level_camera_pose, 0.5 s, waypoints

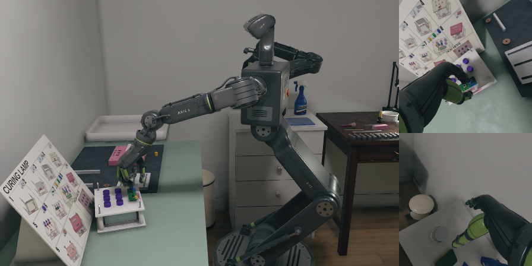R 286 403 2288, -2 100 1, -48 -2 88, 96, tips 15 -12 123, 21 106 124, 4 106 125, -13 107 122, -28 104 102. L -227 551 1175, 16 99 5, 95 -17 27, 23, tips 15 -27 125, 23 -63 124, 7 -67 126, -10 -40 66, -22 -39 59. Base. Camera 661, -1 31 95, 100 2 0
R571601822498600501452498588096t500500500i500500500m500500500r500500500l500500500 L443638544516599505595483527023t500500500i500500500m500500500r500500500l500500500 B500500500

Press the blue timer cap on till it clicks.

R571601822499600502452498588096 L444645544518598505595481526027i501491502
